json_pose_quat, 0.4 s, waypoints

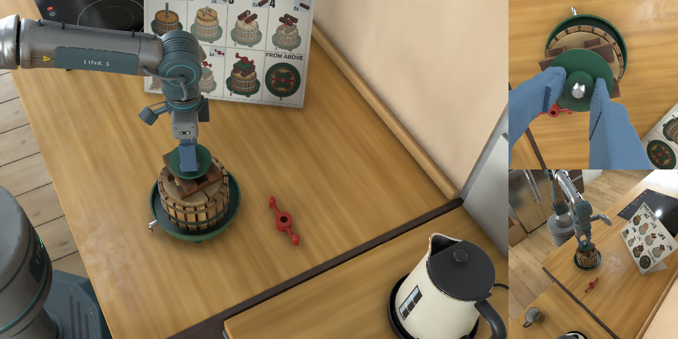R 573 -59 200, -1 0 -100, 17 99 0, 35. Base. Camera 520 -807 1166, 14 56 -81, 97 -24 1
{"arm": {"position": [0.573, -0.059, 0.200], "rotation": [0.007, -0.083, -0.996, 0.000], "gripper": 0.035}, "base": [0.000, 0.000, 0.000]}

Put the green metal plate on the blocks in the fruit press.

{"arm": {"position": [0.574, -0.059, 0.195], "rotation": [0.005, -0.079, -0.997, -0.002], "gripper": 0.000}, "base": [0.000, -0.001, 0.000]}
